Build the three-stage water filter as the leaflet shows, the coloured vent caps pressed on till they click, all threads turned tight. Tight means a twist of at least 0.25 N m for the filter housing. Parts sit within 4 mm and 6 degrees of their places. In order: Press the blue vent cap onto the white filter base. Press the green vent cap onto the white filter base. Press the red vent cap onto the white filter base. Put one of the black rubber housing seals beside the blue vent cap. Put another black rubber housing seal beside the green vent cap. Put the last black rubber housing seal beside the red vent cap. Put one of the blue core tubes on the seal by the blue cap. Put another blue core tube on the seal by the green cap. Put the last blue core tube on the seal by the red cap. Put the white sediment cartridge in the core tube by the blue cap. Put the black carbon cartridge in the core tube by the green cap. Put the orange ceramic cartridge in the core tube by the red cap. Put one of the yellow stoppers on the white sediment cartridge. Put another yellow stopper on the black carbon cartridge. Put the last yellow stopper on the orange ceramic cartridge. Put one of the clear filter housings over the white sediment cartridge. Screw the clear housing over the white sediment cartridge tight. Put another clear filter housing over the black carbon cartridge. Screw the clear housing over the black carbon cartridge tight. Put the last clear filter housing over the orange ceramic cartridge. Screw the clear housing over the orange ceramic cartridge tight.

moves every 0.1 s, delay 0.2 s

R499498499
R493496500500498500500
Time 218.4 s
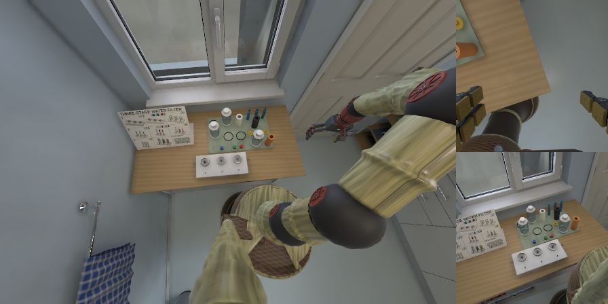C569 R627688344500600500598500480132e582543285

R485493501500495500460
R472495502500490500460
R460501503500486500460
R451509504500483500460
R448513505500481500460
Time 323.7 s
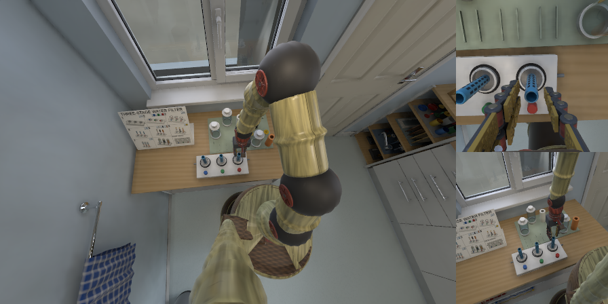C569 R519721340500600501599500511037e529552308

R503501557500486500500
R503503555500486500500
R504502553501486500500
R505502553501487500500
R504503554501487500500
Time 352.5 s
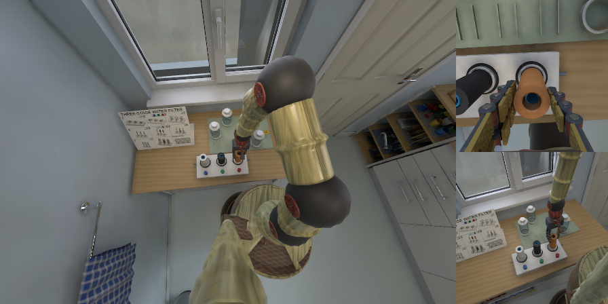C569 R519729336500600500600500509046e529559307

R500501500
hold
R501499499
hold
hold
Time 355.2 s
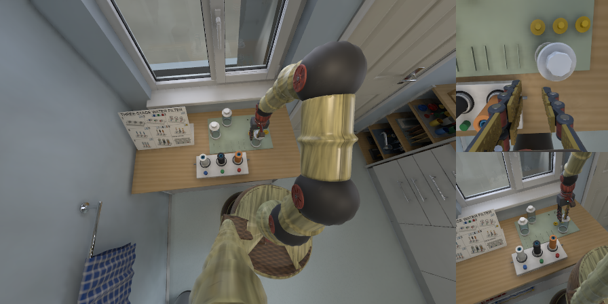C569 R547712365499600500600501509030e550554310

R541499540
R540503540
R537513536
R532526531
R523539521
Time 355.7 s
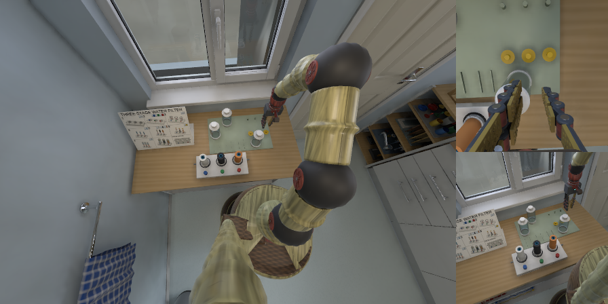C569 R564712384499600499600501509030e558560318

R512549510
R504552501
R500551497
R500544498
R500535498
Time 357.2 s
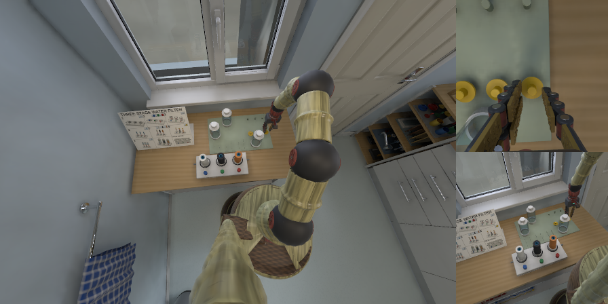C569 R574751393500600500600500508030e565592337

hold
R501498498
R501498498500500500485
hold
hold
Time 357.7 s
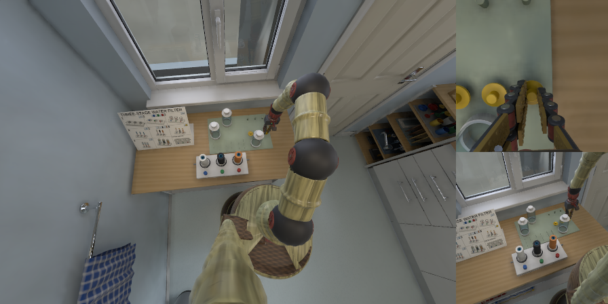C569 R574755393500600500600500508015e565595338

hold
hold
hold
hold
hold
hold
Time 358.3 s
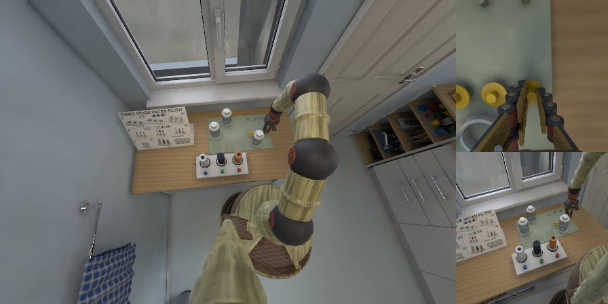C569 R574755392500600500600500508013e565595338

R501498498
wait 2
R501487499
R501475499
R501460499
R500451498
R501444499
R500442499
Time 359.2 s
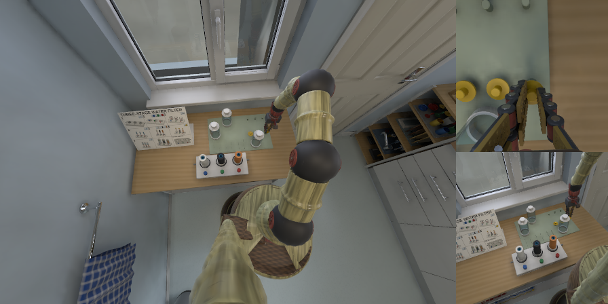C569 R574747392500600500600500508013e565588335

R498442498
R493444496
R481452488
R467462481
R456476475
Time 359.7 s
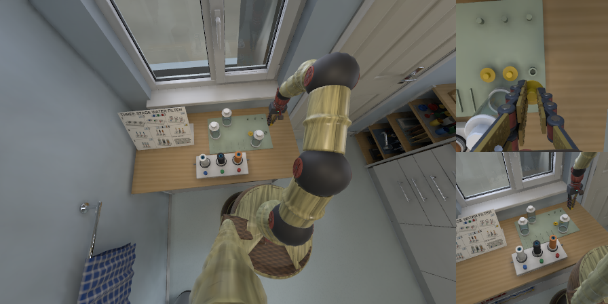C569 R573719392500600501600500508013e562568324

R452486473
R450494471
R450498471
R450500472
R451501471
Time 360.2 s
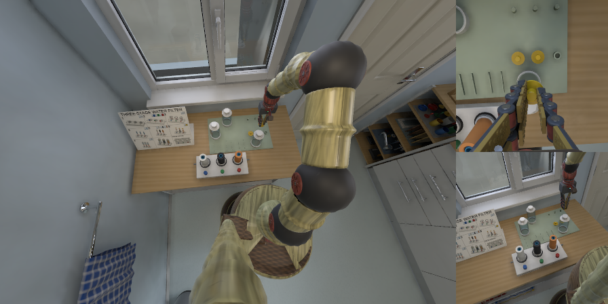C569 R552707381501600500600499508013e551556314

R450501471
R450501470
R450500471
R450500471
R450501471
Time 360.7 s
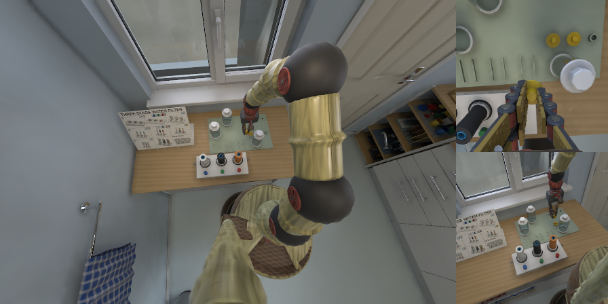C569 R527708367501600500600499508013e538553307

R450501472
R450501472
R449500471
R449500471
R449500471
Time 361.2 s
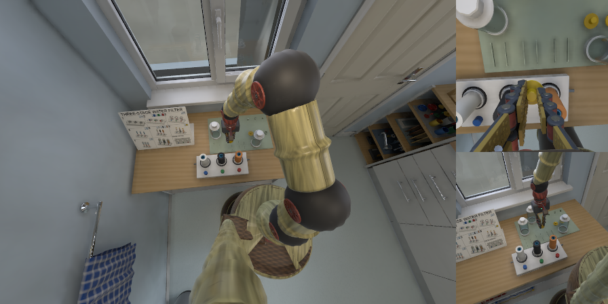C569 R502709354501600500600499508013e525551300

R450502471
R451503471
R453505473
R457508476
R468512481
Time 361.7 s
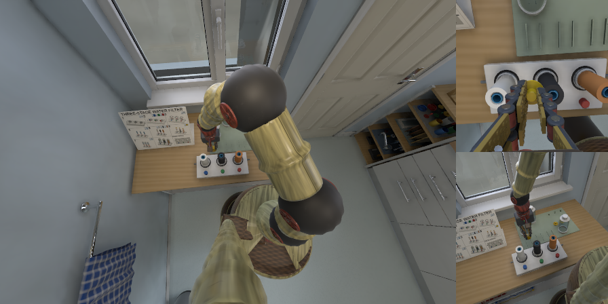C569 R477710340501600500600499508013e511552294

R479514487
R491509493
R497503497
R501499499
hold
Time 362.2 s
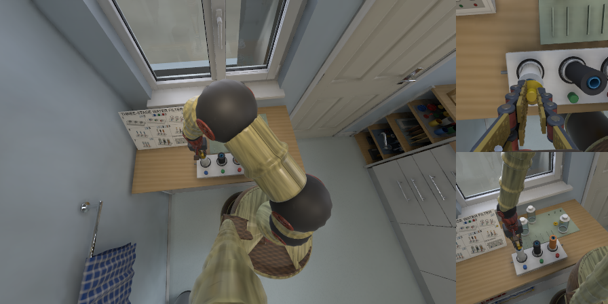C569 R463716332501600500600499508013e502557292

hold
R500503499
R500507498
R500510498
R500509499
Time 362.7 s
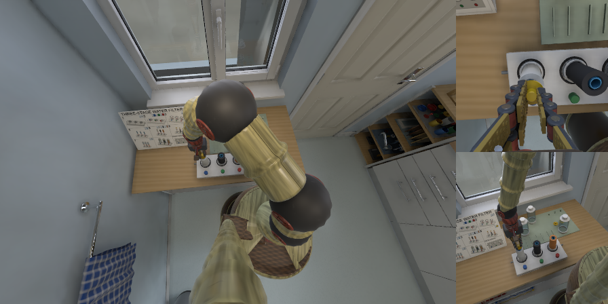C569 R462717332500600500600500508013e501558292

R501508499
R501507499
R501504499
hold
hold
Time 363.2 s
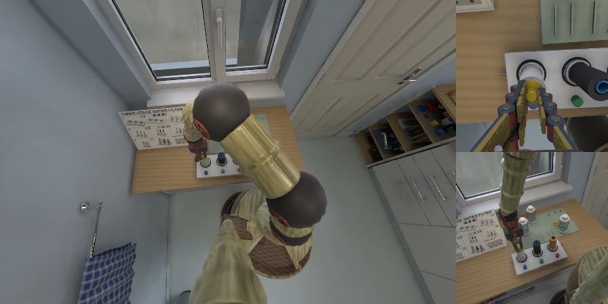C569 R462722332500600500600500508013e499561294

hold
R501499499500499500516
hold
hold
hold
hold
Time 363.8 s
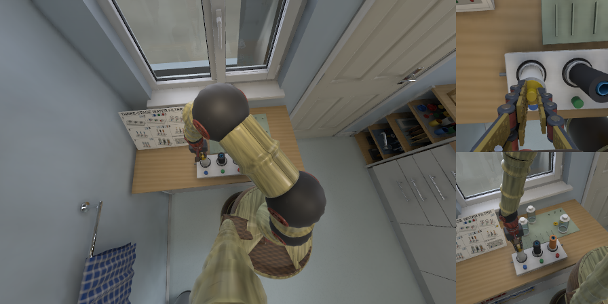C569 R462723332500600500600500509013e499562295

hold
hold
hold
R501497498
R501488499
R504478501
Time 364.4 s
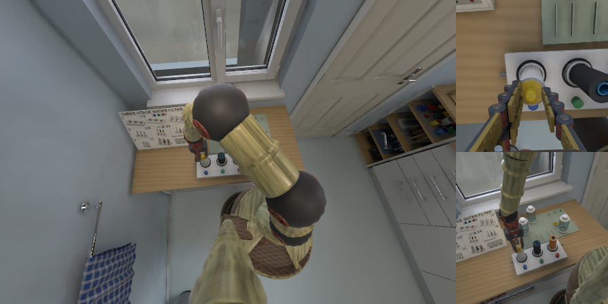C569 R462723332500600500600500509029e499562295

R516475510
R531481519
R542493527500499500500
R545503531500498500500
R546511531500498500500
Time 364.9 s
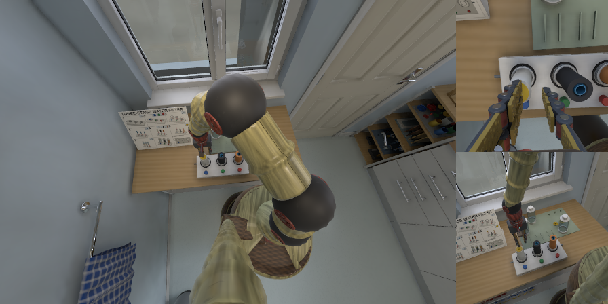C569 R470714338500600500600500509029e506556294

R545513531501498499500
R545513531501498499500
R546513530
R547514530501498500500
R546514531
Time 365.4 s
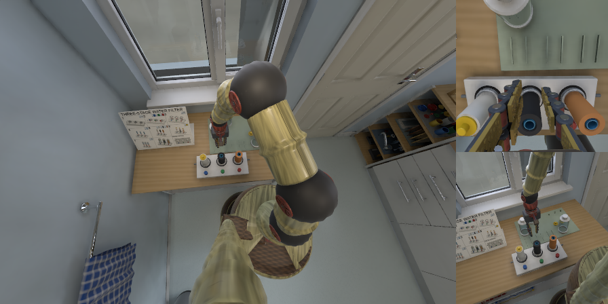C569 R493721353499600499599501512029e516559305

R546515531501498499500
R546514531
R546514531501498499500
R545514531
R545515531501498499500
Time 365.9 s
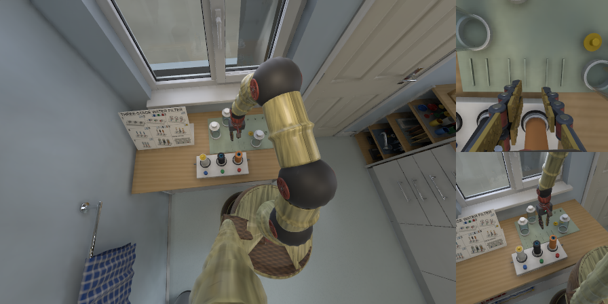C569 R515728369499600499599501515029e528567317

R545515531
R543515529501498499500
R539515526
R531514520
R522512514
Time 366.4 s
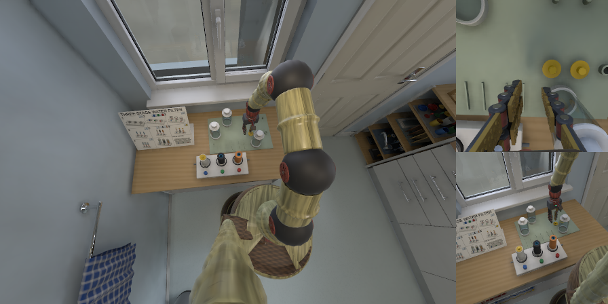C569 R537737384499600499598501518029e541577328

R511507507501499500500
R504501502
hold
Re498502509
hold
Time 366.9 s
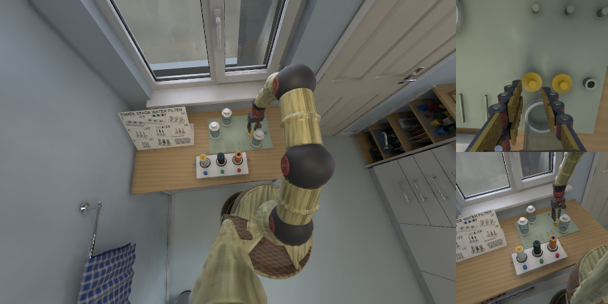C569 R545741389499600500598501519029e547583332

hold
hold
R500507499
R500516499
R500525499
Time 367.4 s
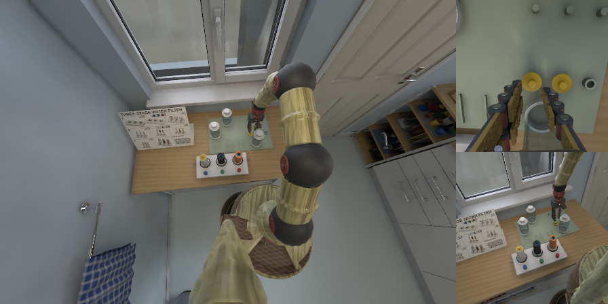C569 R545741390500600500598500519029e547582333

R501525500500500499477
R501522498
R501515499
R500506499
R501501498
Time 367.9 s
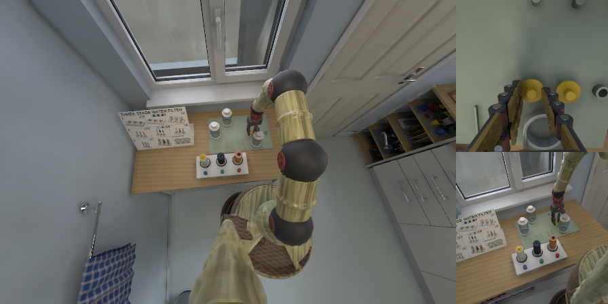C569 R545754389501600499598500519029e546591337

hold
R501498499500500501478
hold
hold
hold
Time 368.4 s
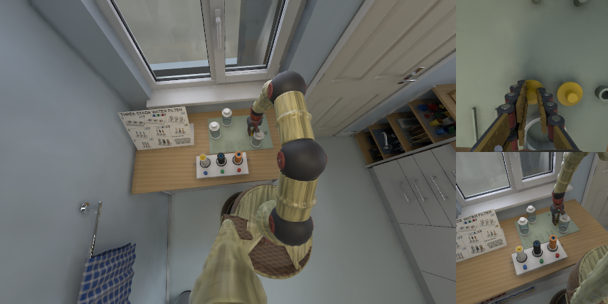C569 R545755390500600500598500519014e547593338

hold
hold
R500488499
R499477497
R493467491501501500500
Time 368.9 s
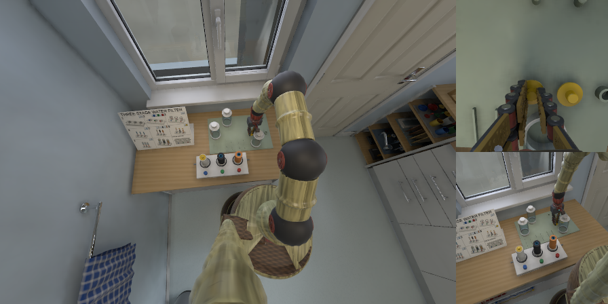C569 R545755390500600500598500519013e547593338

R485463482
R476464473500501500500
R470467468499502500500
R467473464
R467475464499502500500
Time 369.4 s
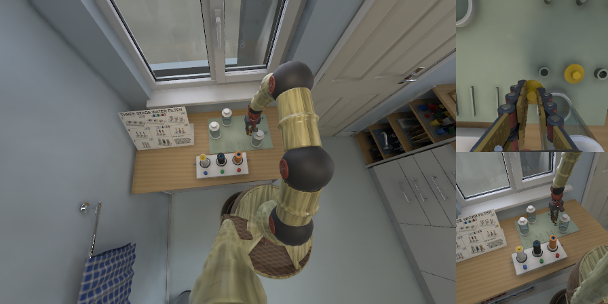C569 R537739382500600501598500518013e543579330

R466476463499502500500
R466476462499502500500
R466477461499502501500
R466478462499502501500
R465477463499502501500
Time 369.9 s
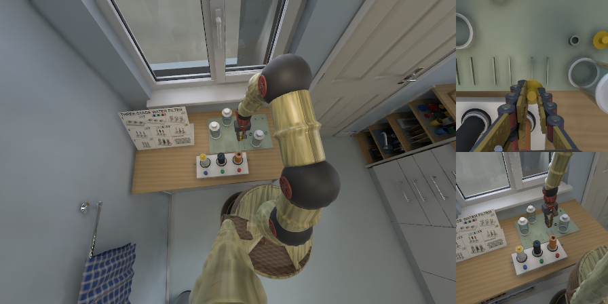C569 R520727365501600501599499514013e533565317

R465477463
R464478462499502501500
R465481462
R466486463499502500500
R469492466499502500500
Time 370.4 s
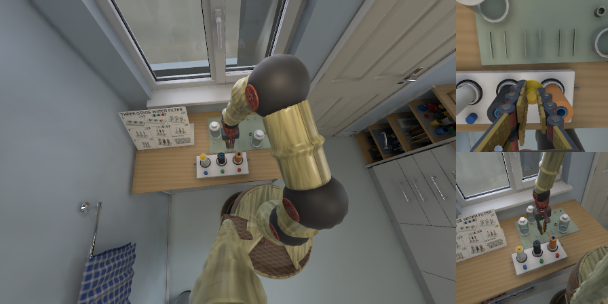C569 R502716347500600501599499511013e524554303

R477502475
R486510484499501501500
R495509493
R499503497
hold
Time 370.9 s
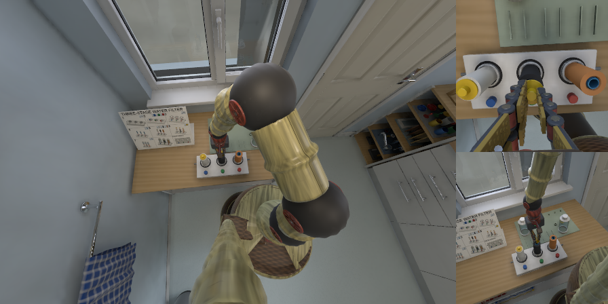C569 R490716335501600500600499509013e516552295

hold
hold
R500503499
R500507499
R501510499
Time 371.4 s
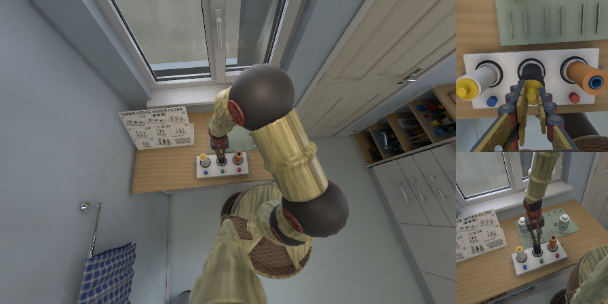C569 R490717334500600500600500508013e515553295

R501509499
R501508499
R501507499
R501504498
hold
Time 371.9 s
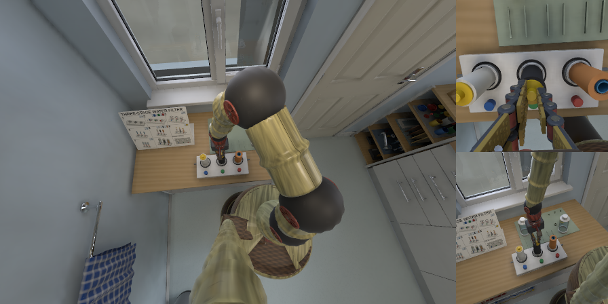C569 R490722334500600500600500508013e514556298

hold
R501499499500500500517
hold
hold
hold
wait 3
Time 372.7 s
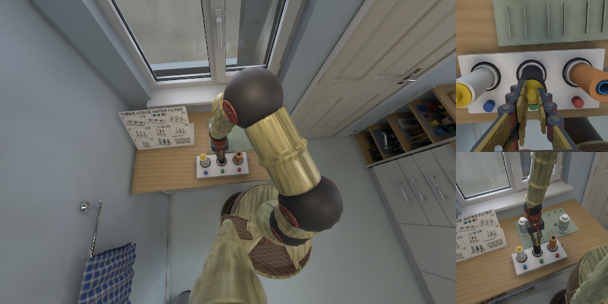C569 R490723334500600500600500508013e513557299

hold
hold
hold
R501497499
R501489499
